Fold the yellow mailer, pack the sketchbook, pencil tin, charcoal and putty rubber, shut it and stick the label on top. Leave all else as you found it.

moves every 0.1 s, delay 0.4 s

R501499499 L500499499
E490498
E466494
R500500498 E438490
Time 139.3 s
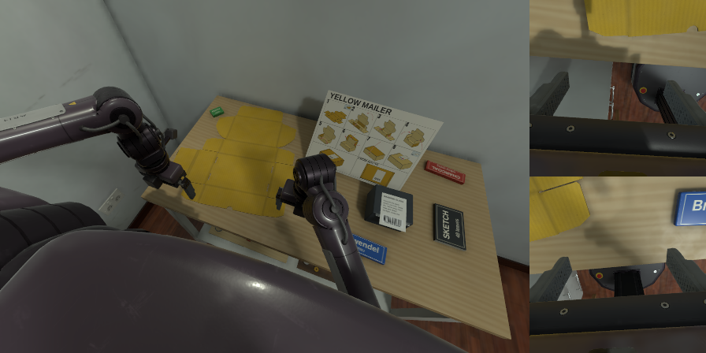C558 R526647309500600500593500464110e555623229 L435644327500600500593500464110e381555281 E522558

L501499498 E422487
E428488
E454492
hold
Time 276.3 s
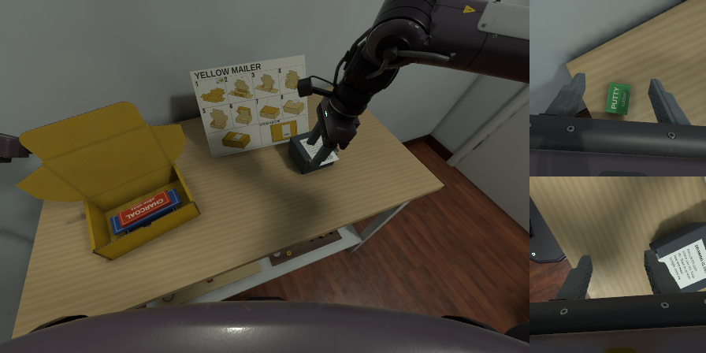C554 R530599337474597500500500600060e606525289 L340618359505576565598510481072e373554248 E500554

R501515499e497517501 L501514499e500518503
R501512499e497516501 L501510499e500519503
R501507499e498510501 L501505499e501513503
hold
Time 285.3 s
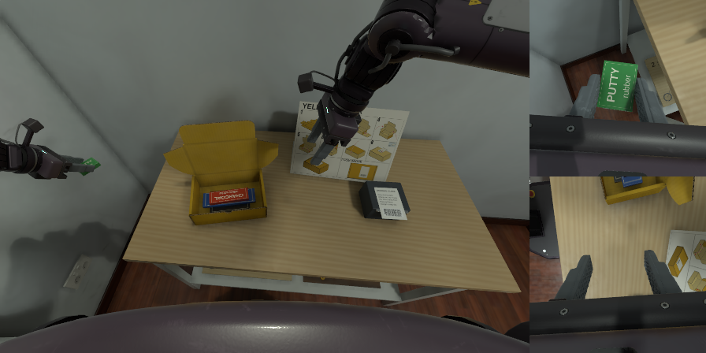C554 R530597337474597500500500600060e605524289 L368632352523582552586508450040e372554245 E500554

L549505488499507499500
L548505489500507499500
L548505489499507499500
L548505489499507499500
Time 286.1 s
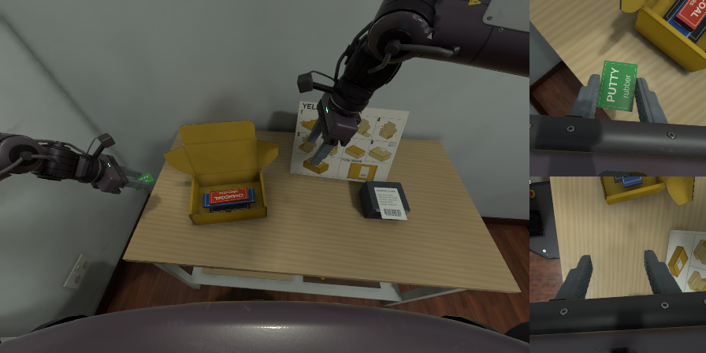C554 R530597337474597500500500600060e605524289 L411639343537585537566504425040e372556246 E500554

L549508503501515496500e512516530
L549507505501515496500e515516532
L549507505501515496500e518517533
L549507504502515495500e520516533
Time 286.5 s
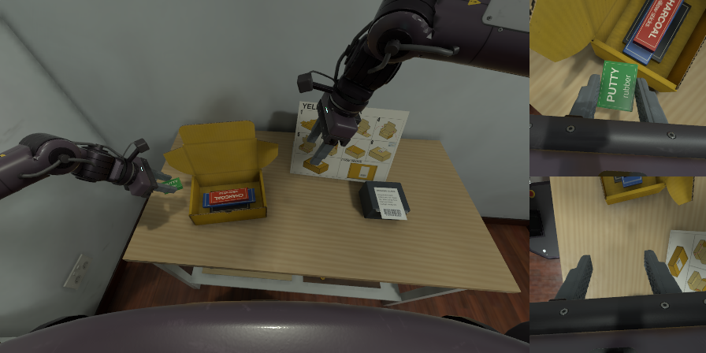C554 R530597337474597500500500600060e605524289 L430641342544584531555502417040e374559253 E500554

L546509503501515495500
L540512504501514496500
L530522502501509498500
L518530501501504499500
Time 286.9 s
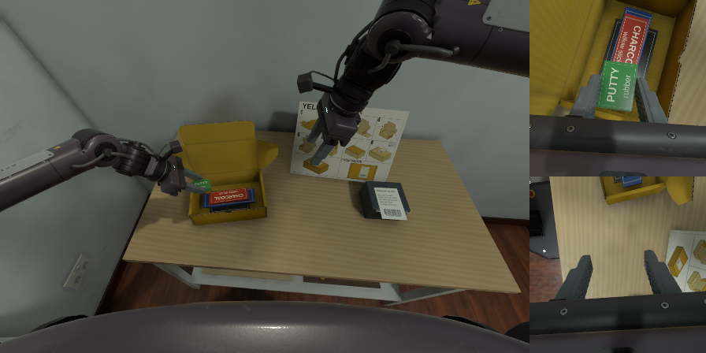C554 R530597337474597500500500600060e605524289 L451645344556581520534500406040e380566266 E500554

L507526500
L501518499
L500511499
L500507498500499500514
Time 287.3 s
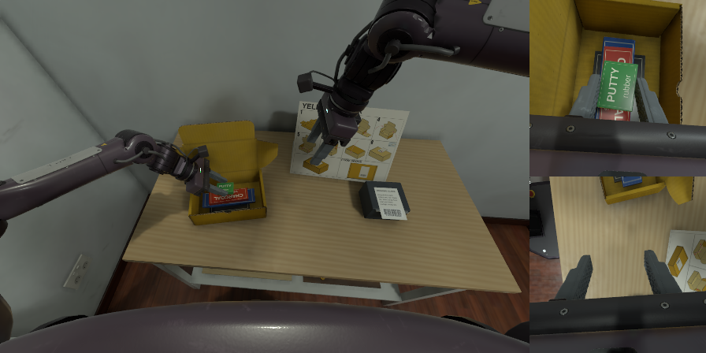C554 R529597337474597500500500600060e605524288 L470654346563577509514500401040e389572278 E500554

L500503499
hold
hold
hold
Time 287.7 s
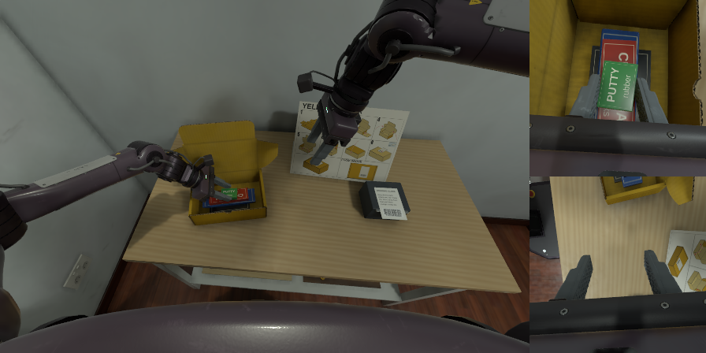C554 R530597337474597500500500600060e605524289 L471661346564576509514500401040e393577280 E500554

hold
L500498498
hold
hold
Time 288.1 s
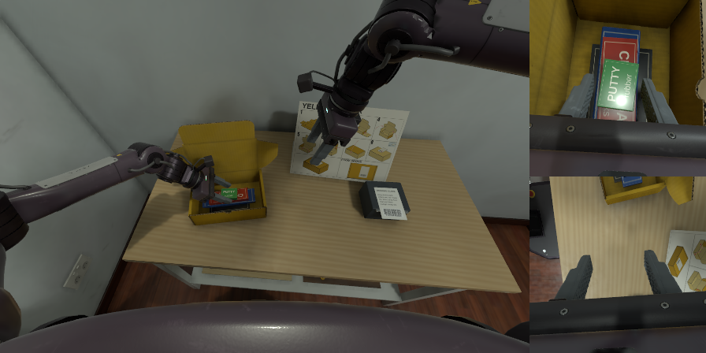C554 R529597337474597500500500600060e605524289 L471663346564576509514500401054e393577280 E500554

hold
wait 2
L500500499
hold
hold
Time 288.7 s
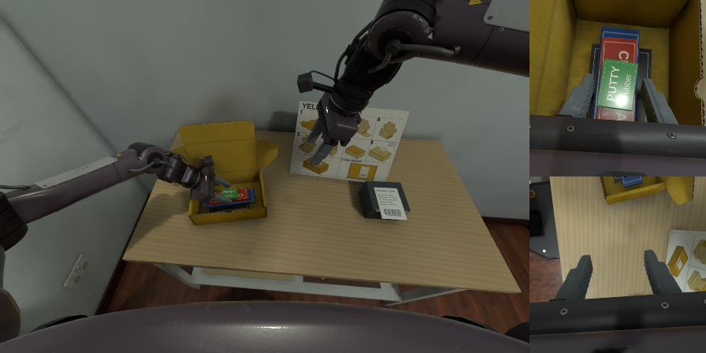C554 R529597337474597500500500600060e605524289 L471662346564576509514500401054e393577279 E500554

L500499499
hold
L500487499
L500467499
L499453498500500502500
L498450497500501504500e492477501
L497451497499501506500e495475504
L496452496498500507500
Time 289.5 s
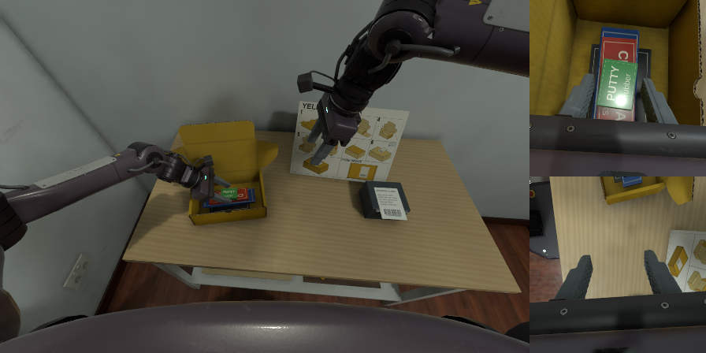C554 R529597337474597500500500600060e605524288 L470662346564577509514500401054e392576279 E500554

L496452496499500507500
L495452496499500508500
L495451496498500508500
L495451495498500507500e505473511
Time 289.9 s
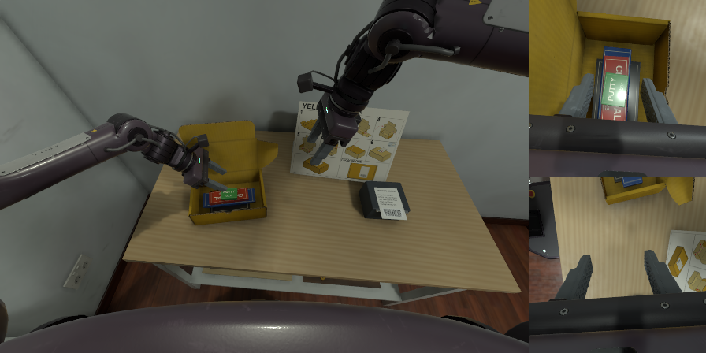C554 R529597337474597500500500600060e605524289 L470642346561579509514501401054e388567278 E500554

L496453499499501507540e506464512
L496455506499501506540e512460513
L496461516499500504540e515460513
L497469527499500502540e520463515
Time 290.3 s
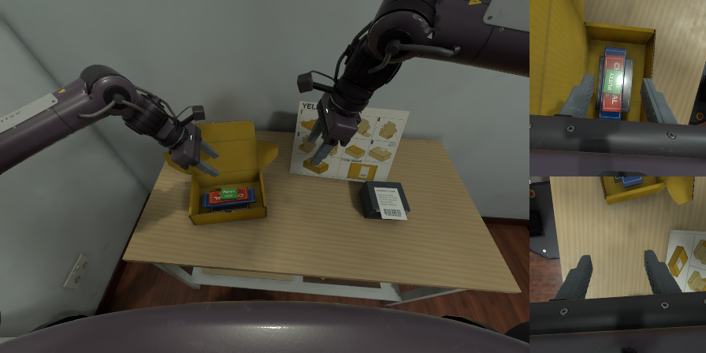C554 R529597337474597500500500600060e605524289 L467618344550586508515500401054e387558280 E500554

L498482535500500501540e526468518
L499495541500500500531e531477521
L500508537e529492521
L501522527
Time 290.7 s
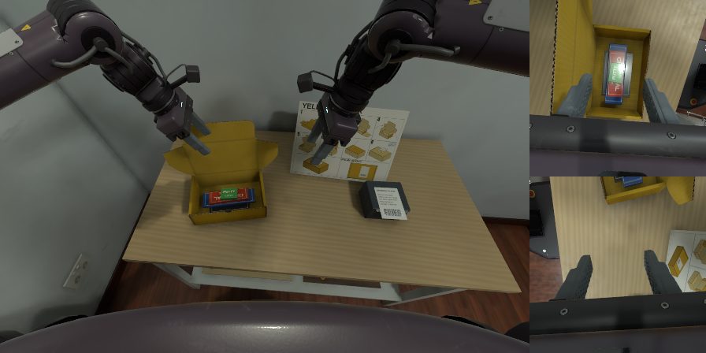C554 R529597337474597500500500600060e605524289 L465598348542590506514500401065e391541284 E500554

L501535515
L500544504
L499539499
L499525498
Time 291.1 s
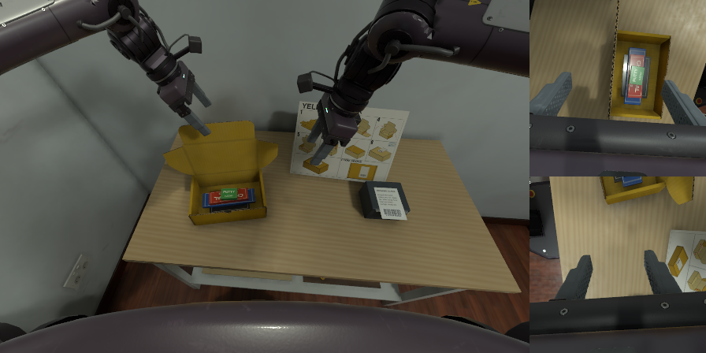C554 R529597337474597500500500600060e605524288 L464596364542591505514499401110e402531292 E500554

L500513497
L501508496
L501505494
L501503490
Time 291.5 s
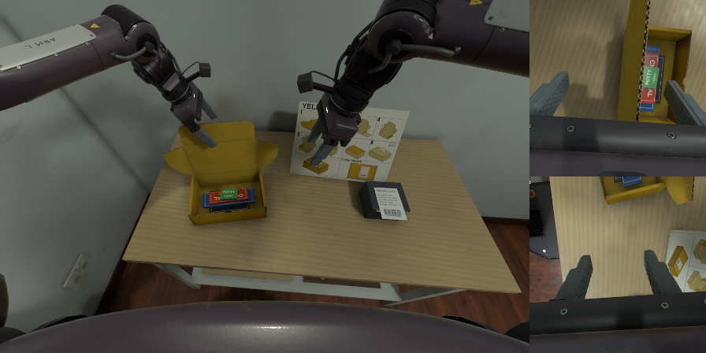C554 R529597337474597500500500600060e605524288 L464613369542591505514499401110e405539296 E500554

L502505487
L502506486
L502508484500500500500
L503511482
